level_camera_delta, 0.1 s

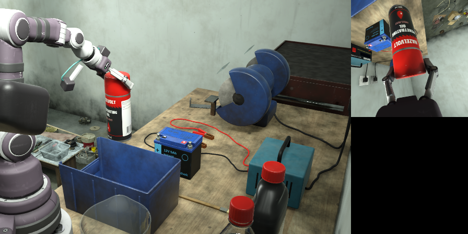R -139 316 902, 41 71 58, -81 -1 59, 64. Camera 569, 1 41 91, 100 -2 0

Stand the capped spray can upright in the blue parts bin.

R506453470500479499487
